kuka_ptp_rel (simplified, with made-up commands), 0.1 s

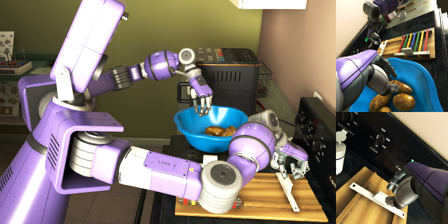R joints 98 49 -64 81 41 -81 62, 649 -346 89, 5 -3 -100, 83 -55 5, 16, tips 15 31 124, 24 62 125, 6 62 125, -10 40 66. L joints 113 25 -68 63 107 -84 -50, 588 56 171, 0 0 -100, -3 100 0, 16, tips 15 -32 125, 23 -63 126, 6 -62 126, -10 -40 66. Torso joints 438. Base. Camera -136 -852 693, 49 77 -41, 84 -54 0

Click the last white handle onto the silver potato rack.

R: PTP_REL {A1 -0.64, A2 -0.02, A3 -0.11, A4 0.16, A5 -0.37, A6 0.43, A7 0.48}
L: GRIP(16.0)
